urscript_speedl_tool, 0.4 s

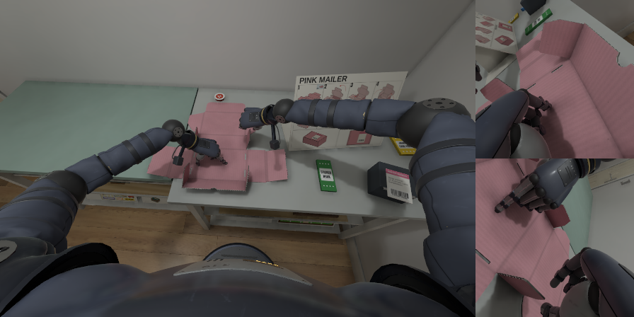R 49 562 502, 6 88 48, -99 0 11, 13, tips 15 27 124, 16 66 125, 6 44 75, -10 40 66, -21 39 59. L -108 645 381, -2 100 1, -100 -2 -6, 68, tips 15 8 123, 15 -105 124, 6 -44 74, -10 -40 66, -21 -39 59. Base. Head 4 58. Camera 1458, 0 85 53, 100 0 0

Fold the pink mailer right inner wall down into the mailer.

speedl(in_tool([0.031, 0.004, 0.082, -0.03, 0.00, -0.05]), a=5) # right
rq_move(220) # right
set_thumb([0.000, 0.000, 0.000]) # right
set_index([0.000, 0.000, 0.000]) # right
set_middle([0.000, 0.000, 0.000]) # right
set_ring([0.000, 0.000, 0.000]) # right
set_little([0.000, 0.000, 0.000]) # right
speedl(in_tool([0.000, 0.000, 0.000, 0.00, 0.00, 0.00]), a=5) # left
rq_move(115) # left
set_thumb([0.002, 0.001, 0.000]) # left
set_index([0.003, -0.001, -0.003]) # left
set_middle([0.000, 0.000, 0.000]) # left
set_ring([0.000, 0.000, 0.000]) # left
set_little([0.000, 0.000, 0.000]) # left
set_base([0.000, 0.000, 0.000])
set_head([0.00, 0.00])
